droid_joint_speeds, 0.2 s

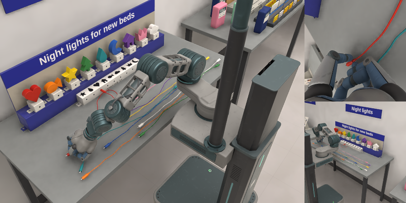R joints 11 -99 60 66 30 28 -112, 399 539 20, 46 32 -83, -89 10 -45, 3, tips 0 -23 156, -16 0 128, 0 -1 145, 22 0 96. Torso joints 578. Base. Camera -390 924 1056, 49 -56 -67, -75 -66 0

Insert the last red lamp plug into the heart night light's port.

[-0.16, 0.27, -0.13, -0.18, 0.01, 0.47, 0.30, 1.00, 0.000, 0.000, 0.000, 0.000, 0.000, 0.000, 0.000, 0.000, 0.000, 0.000, 0.000, 0.000, 0.000, 0.000, 0.000, 0.00]
